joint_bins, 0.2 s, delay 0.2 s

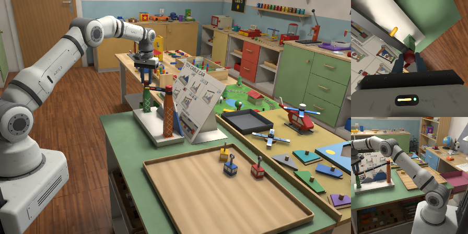R joints 19 54 52 0 75 166, 733 -232 199, 0 0 -100, 10 100 0, 29. Torso joints 486. Base. Camera -596 -618 668, 89 15 -43, 19 -98 4

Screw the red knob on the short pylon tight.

128 128 128 128 128 128 101 128 128 128 128
